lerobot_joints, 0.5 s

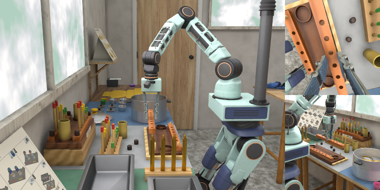R joints 42 42 67 121 -51 53 -33, 425 81 145, 0 0 -100, 100 -2 0, 27. Torso joints 387. Base. Camera 490 1442 541, -2 -98 -21, -100 2 0
{"j1.pos": 41.7, "j2.pos": 42.2, "j3.pos": 67.2, "j4.pos": 121.1, "j5.pos": -51.1, "j6.pos": 52.9, "j7.pos": -33.1, "grip.pos": 20, "t1.pos": 386.8, "forward.pos": 0.0, "left.pos": 0.0, "turn_left.pos": 0.0}

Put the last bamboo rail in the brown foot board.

{"j1.pos": 38.0, "j2.pos": 44.9, "j3.pos": 63.0, "j4.pos": 123.6, "j5.pos": -56.5, "j6.pos": 49.2, "j7.pos": -29.3, "grip.pos": 14, "t1.pos": 386.1, "forward.pos": 0.0, "left.pos": 0.0, "turn_left.pos": 0.0}
